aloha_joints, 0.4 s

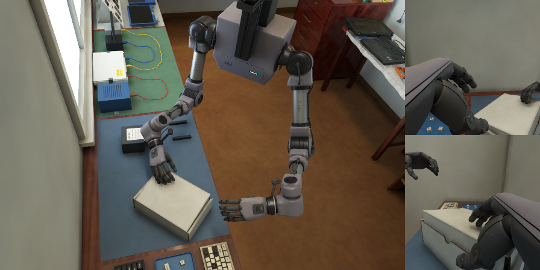R joints 6 -1 102 56 -63 -19, 527 -75 875, 8 71 -70, 87 30 40, 63, tips 15 9 125, 24 86 126, 5 87 126, -15 94 121, -38 93 107. L joints 27 24 86 89 -73 -23, 596 211 996, -1 -75 -66, -76 43 -48, 60, tips 15 -9 125, 24 -84 126, 5 -84 125, -14 -84 121, -36 -84 110. Torso joints 461. Base. Camera 1163 325 1989, -61 -27 -75, -48 88 7
[0.480, 0.418, 1.503, 1.557, -1.276, -0.400, 0.62, 0.015, -0.009, 0.125, 0.024, -0.084, 0.126, 0.005, -0.084, 0.125, -0.014, -0.084, 0.121, -0.036, -0.084, 0.110, 0.111, -0.012, 1.776, 0.981, -1.099, -0.331, 0.65, 0.015, 0.009, 0.125, 0.024, 0.086, 0.126, 0.005, 0.087, 0.126, -0.015, 0.094, 0.121, -0.038, 0.093, 0.107, 0.461, 0.000, 0.000, 0.000]

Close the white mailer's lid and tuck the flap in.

[0.478, 0.419, 1.505, 1.557, -1.275, -0.399, 0.62, 0.015, -0.010, 0.124, 0.024, -0.084, 0.126, 0.005, -0.084, 0.125, -0.014, -0.084, 0.121, -0.036, -0.084, 0.110, 0.102, -0.015, 1.783, 0.968, -1.111, -0.315, 0.72, 0.015, 0.005, 0.125, 0.025, 0.089, 0.126, 0.005, 0.089, 0.126, -0.014, 0.089, 0.122, -0.035, 0.084, 0.110, 0.460, 0.000, 0.000, 0.000]
